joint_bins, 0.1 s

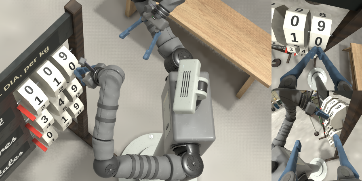R joints 109 59 -17 127 -102 126 8, 262 -205 1428, 60 60 -53, 66 -74 -10, 124. L joints 110 8 -56 94 -140 119 6, 486 -116 1366, 51 -44 -74, -65 -76 0, 0. Camera 416 667 3048, -9 -38 -92, -100 3 8

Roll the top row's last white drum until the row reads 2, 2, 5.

128 128 128 128 128 128 128 255 124 127 126 129 125 125 129 0
